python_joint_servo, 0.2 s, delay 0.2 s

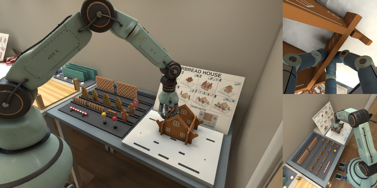R joints 47 41 87 4 46 -132, 366 -430 83, -2 -4 -100, 13 99 -4, 5, tips 0 -14 146, 6 6 144, -6 6 144. Torso joints 285. Base. Camera -283 -556 573, 81 33 -49, 38 -92 1
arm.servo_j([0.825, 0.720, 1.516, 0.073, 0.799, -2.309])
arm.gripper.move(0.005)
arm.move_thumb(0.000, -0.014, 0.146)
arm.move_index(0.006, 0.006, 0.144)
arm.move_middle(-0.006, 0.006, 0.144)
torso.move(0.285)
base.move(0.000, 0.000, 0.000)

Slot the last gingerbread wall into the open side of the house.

arm.servo_j([0.827, 0.695, 1.515, 0.071, 0.825, -2.308])
arm.gripper.move(0.043)
arm.move_thumb(0.000, -0.035, 0.146)
arm.move_index(0.029, 0.017, 0.146)
arm.move_middle(-0.027, 0.016, 0.146)
